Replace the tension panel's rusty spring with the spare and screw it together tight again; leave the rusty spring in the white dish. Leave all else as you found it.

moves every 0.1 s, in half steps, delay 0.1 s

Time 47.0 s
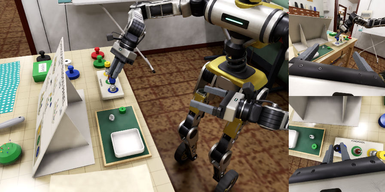C539 R470639450454582465439500580022e497604540 L548621398417507556556514581110e649648400

R534526404498480501500
R533536406500482500500
R533546409500482500500
R531550410498482501500
R529550417497484500500
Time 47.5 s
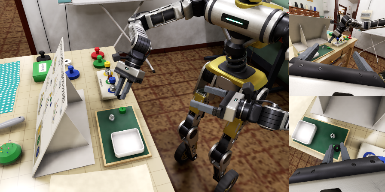C539 R479647423462582458425500567022e497611518 L548621398417507556556514581110e649648400

R523548433499486498500e515514447
R517544455500490500500
R508534477
R502524493500498500514
R498512501
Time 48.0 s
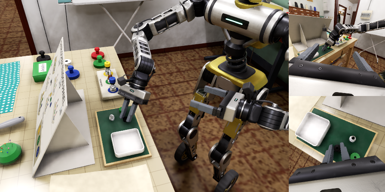C539 R485660407467582454419500558022e502615505 L548621398417507556556514581110e649648399

hold
hold
hold
hold
R500476500
R499452506500502500497
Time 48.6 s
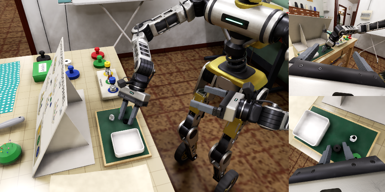C539 R485661407467582454418500558036e502616505 L548621398417507556556514581110e649648399

R490444530498508501500
R480450557500514500500
R474456576500518500500
R470458584500520500500
R467464591500522500500
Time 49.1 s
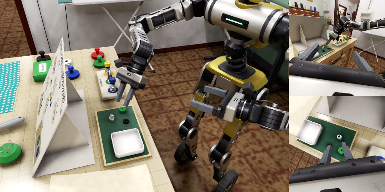C539 R480647421461581457425500567033e498611514 L548621398417507556556514581110e649648399

R467466594500522500500
R468476595500522500500
R466484596500524500500
R466492599500524500500
R468496598500522500500e512476581
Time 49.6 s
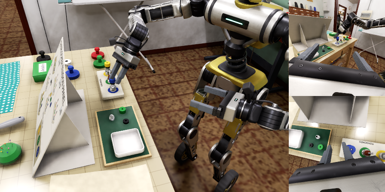C539 R472640444453581465440500580033e497606535 L548621398418507556556514581110e649648399

R468500598500520500500e517472581
R468502592500518500500
R476504569500512500500
R488506541500506500500
R494508519
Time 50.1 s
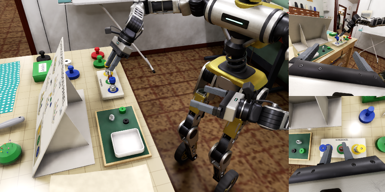C539 R464640470447581473455501589033e502600556 L548621398417507556556514581110e649648400

R498508507
hold
R500502500
hold
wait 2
R500518500
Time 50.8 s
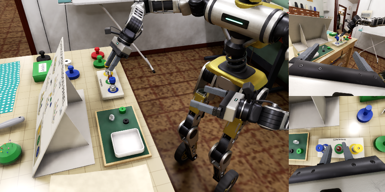C539 R463641472447581473455500589033e503600558 L548621398417507556556514581110e649648400

R500536500
R500546500
R500544500
R500534500
R500522500
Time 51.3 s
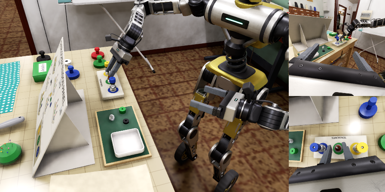C539 R463650472447581473455500589033e503602558 L548621398417507556556514581110e649648400

R501512502
R500504500
hold
R500500500500500500481
hold
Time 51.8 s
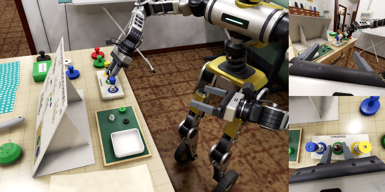C539 R463653472447581473455500589033e503603558 L548621398417507556556514581110e649648400

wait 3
R500500500500500500492
hold
hold
R500476500
R502450499
R502434496
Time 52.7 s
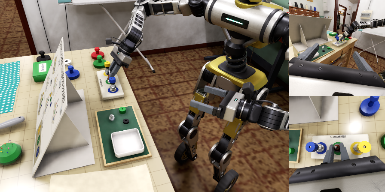C539 R463651472447581473455500589019e503603558 L547621398417507556556514581110e649648400

R502436486500498500500
R511458455500488500500
R521482420500480500500e476512440
R525496402501478502500e475516424
R526500400501480502500
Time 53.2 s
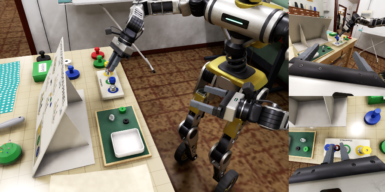C539 R466638462450581469448501585019e500602550 L548621398417507556556514581110e649648400

R527502398500480500500
R527502398500480500500
R527508398498482501500
R527512398498482501500
R529516400499482498500
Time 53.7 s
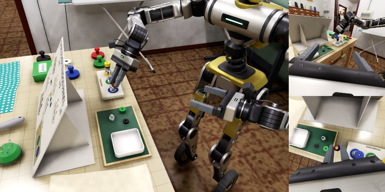C539 R473639434456581461433499574019e496607526 L548621398417507556556514581110e649648399

R527518401499482498500
R527518401498482501500
R527518401498484501500
R527518401498484501500
R527518401498482501500
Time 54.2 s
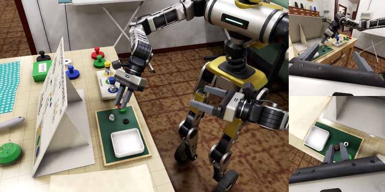C539 R481644406464581454421500562019e500609502 L548621398417507556556514581110e649648399

R526518404498482501500
R524518411498484501500
R517520435498490501500
R510518463499494498500
R502514486
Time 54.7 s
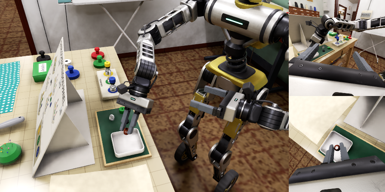C539 R487650381470581449413499550019e510608481 L548621398417507556556514581110e649648399

R499510496
hold
hold
hold
R500520500
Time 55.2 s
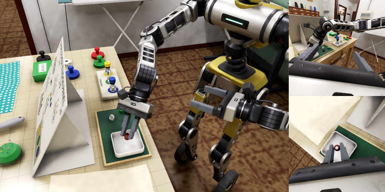C539 R488652379472581448413500549019e512609479 L548621398417507556556514581110e649648399

R500536500
R500536500
R500524500500500503514
R498514501
R500506500500500500500
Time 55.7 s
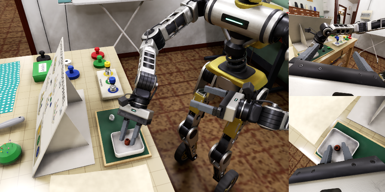C539 R488659379471581448413499549033e513611479 L548621398417507556556514581110e649648399

R500500500
hold
hold
hold
R500476503
R495454511
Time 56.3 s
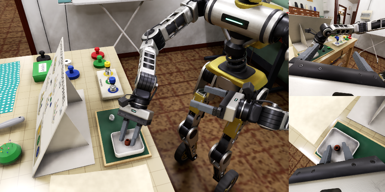C539 R488659379471581448413500549033e514612479 L548621398417507556556514581110e649648399

R478456538502508499500
R461470568502514499500
R451480585502516499500
R452490590502518499500
R453502589502518499500
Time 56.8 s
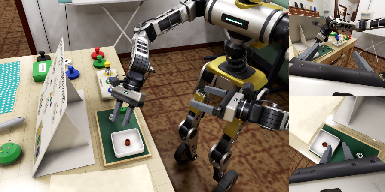C539 R479649395466581452418500557033e505609491 L548621398418507556556514581110e649648399

R456512582502514499500
R468516558502510499500
R481514531
R492512513
R498512504
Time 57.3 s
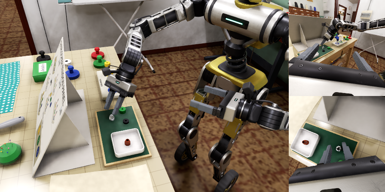C539 R471652411462582456424500565033e499611506 L548621398417507556556514581110e649648399

R500508500
R500504500
R500502500
hold
hold
R502518499
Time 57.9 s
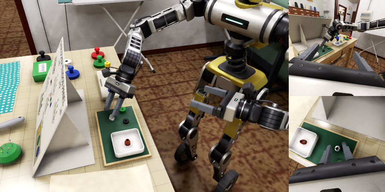C539 R470654411462582456424500565033e500612507 L548621398417507556556514581110e649648399

R502534499
R502532499
R503522500
hold
R500504500
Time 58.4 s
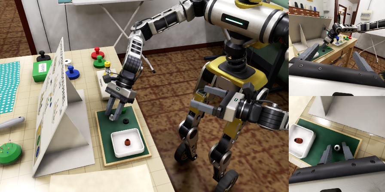C539 R471660411462582456424500565033e501615507 L548621398417507556556514581110e649648399

hold
R500500500500500500480
hold
hold
hold
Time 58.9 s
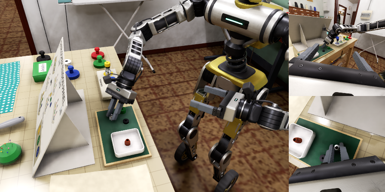C539 R471660411462582456424500565019e501615507 L548621398417507556556514581110e649648399

R500500500500500500493
R500500500500500500504
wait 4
R500474500
R499450506500502500500
R496440528500506500500
R492444553500512500500e481472546
R488448575500516500500
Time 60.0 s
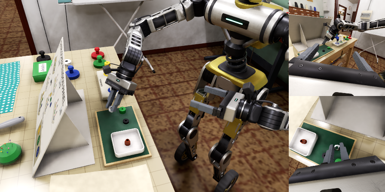C539 R470650415461581457426500568019e499612509 L548621398417507556556514581110e649648399

R487452591502518499500
R488460598502520499500
R487470601500522500500
R487484604500522500500
R485494605502520499500
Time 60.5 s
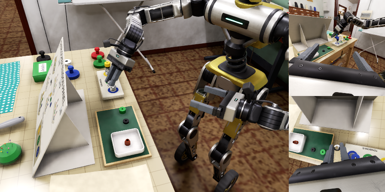C539 R467639441453581465440500580019e496606529 L548621398418507556556514581110e649648400

R483500606502522499500
R485502605500522500500
R489502590500516500500
R491502569502508499500
R494508539
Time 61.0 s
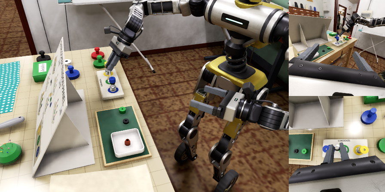C539 R464638468448581474455500589019e500601552 L548621398418507556556514581110e649648400

R499512516
R501512504
R500510500
R499508498
hold
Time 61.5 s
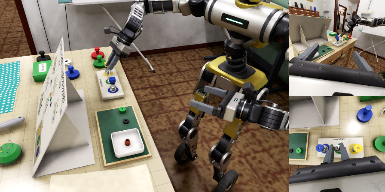C539 R464641472448582474455500589019e502600557 L548621398417507556556514581110e649648400

R500502500
hold
hold
R500506500
R502512499
R502520499
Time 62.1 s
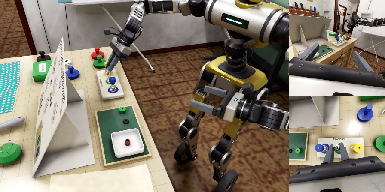C539 R463642472448582474455500589019e502600557 L548621398417507556556514581110e649648400

R500526500
R500532500
R500538500
R500534500
R502526499499500498515
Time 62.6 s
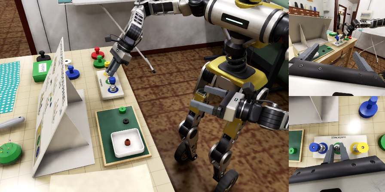C539 R464651472448582474455499589018e503603557 L548621398417507556556514581110e649648400

R500514500
hold
hold
hold
hold
R500476500
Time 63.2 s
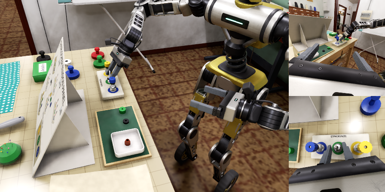C539 R464653472449582474455500589033e503604557 L548621398417507556556514581110e649648400

R502454499500500500503
R505442489501498502500
R508444474501492502500e487484482
R517460445500484500500
R525482420500480500500
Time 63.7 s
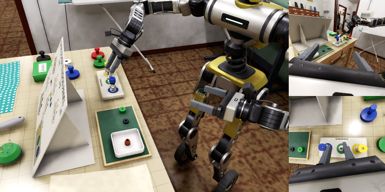C539 R465641468449581472451500587036e502601555 L548621398417507556556514581110e649648400

R529494407500480500500
R530498406500478500500
R530504406500478500500
R532510408500480500500
R532516408500482500500
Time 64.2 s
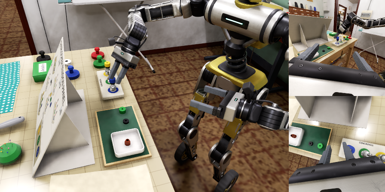C539 R473640442456582463435500576036e497606536 L548621398417507556556514581110e649648400

R531522410497482500500
R530526412497482500500
R529530414500482500500
R529530417500482500500
R526530424498484501500e514506441
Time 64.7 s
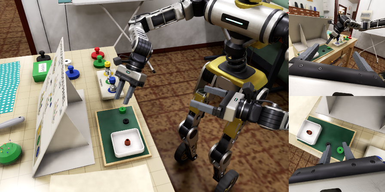C539 R481647417464582456423500563036e498610515 L548621398417507556556514581110e649648400

R517524448498490501500
R508516474
R503514490
R502512496
R500508500500498500500
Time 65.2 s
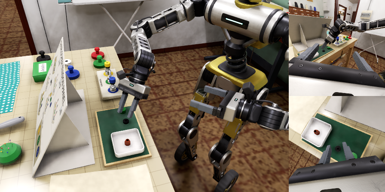C539 R484653407466582453419500558036e500612505 L548621398417507556556514581110e649648400

R500504500
R498502501
hold
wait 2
R500520500
R500538500
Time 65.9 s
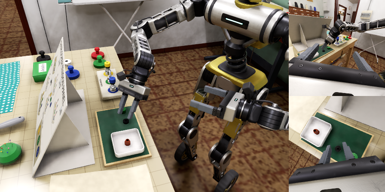C539 R484654407467582453418500558036e501613505 L548621398417507556556514581110e649648400

R502536499
R502524499
R500512500
hold
hold
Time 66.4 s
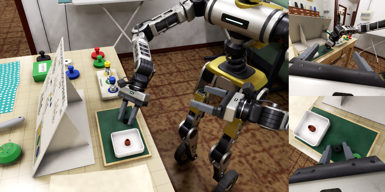C539 R485661407467582453418500558036e502616505 L548621398417507556556514581110e649648400

R501500502500500500479
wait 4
R500500500500500500492
hold
hold
R499476498
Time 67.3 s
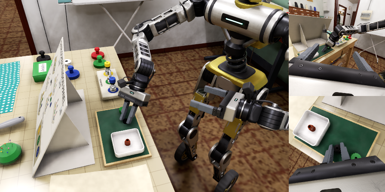C539 R485661407467582453418500558022e502616505 L548621398417507556556514581110e649648400

R498454504500502500500
R490446524500506500500
R483450547500512500500
R476456569500516500500
R471460583500520500500
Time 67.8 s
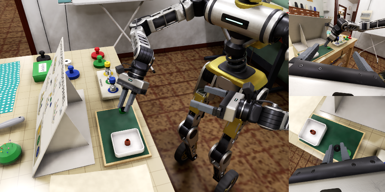C539 R482649414464582455422500563022e499612509 L548621398417507556556514581110e649648400

R470464588502522499500
R469468590502522499500
R468474592500522500500
R468482595500522500500
R468490595502522499500
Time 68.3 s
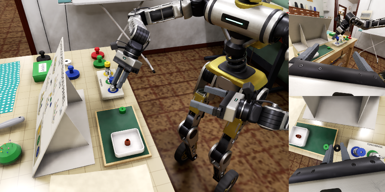C539 R474640440455581463437500578022e496607529 L548621398417507556556514581110e649648400

R468496595502522499500
R466498596500522500500
R467500594500522500500e517472574
R475502578500516500500
R482504557
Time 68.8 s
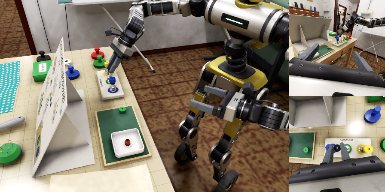C539 R465639466449581473454500589022e500602550 L548621398417507556556514581110e649648400

R489508533502502499500
R494510512
R498512501
R500510500
R500506500
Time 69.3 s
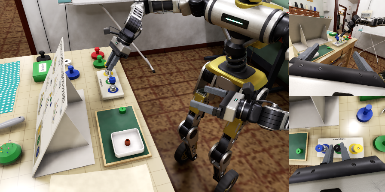C539 R463642472449582475455500590022e502600557 L548621398417507556556514581110e649648400

R500504500
hold
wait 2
R500502500
R499504498
R500506497
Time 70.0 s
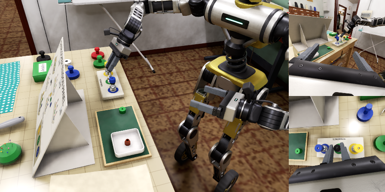C539 R463642472449582475455500590022e502600557 L548621398417507556556514581110e649648400

R502510499
R501512502
R500510500
R500510500
R500512500
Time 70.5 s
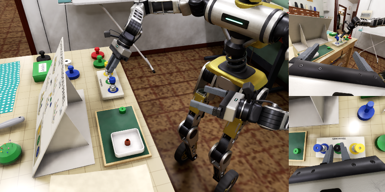C539 R463645472449582475456500590022e502601557 L548621398417507556556514581110e649648400

R500510500
R500510500
R500510500
R500510500
R500508500
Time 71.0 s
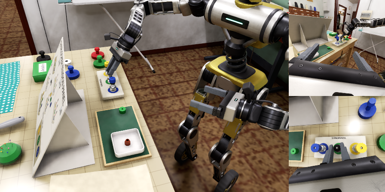C539 R463648472449582475456500590022e503602557 L548621398417507556556514581110e649648400

hold
hold
R500500500500500500514
hold
hold
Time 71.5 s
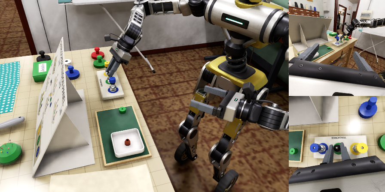C539 R463649472449582475455500590030e503602557 L548621398417507556556514581110e649648400

hold
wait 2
R500478500
R501456494502500499506
R510456473505494494500
R519472451511488485500
